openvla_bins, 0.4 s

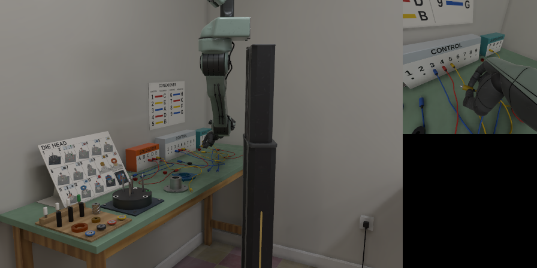R 12 90 2382, -55 83 9, -12 -18 98, 0, tips 22 41 129, 25 67 131, 8 53 76, -14 52 67. Base. Camera 586, 0 -98 -18

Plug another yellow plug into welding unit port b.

118 69 106 125 145 159 0 128 128 128 128 128 128 128 128 128 128 128 128 128 128 128
